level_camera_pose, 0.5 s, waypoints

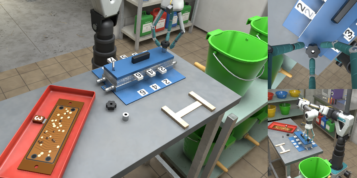R 160 476 883, 0 100 0, -71 0 71, 44, tips 0 -28 199, 25 14 199, -25 14 200. Base. Camera 587, 4 63 77, 100 -7 0
R540619471500600500429500571044t500500500i500500500m500500500 B500500500

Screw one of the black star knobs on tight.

R540619471500600500403500477013t500510500i490494500m510494499
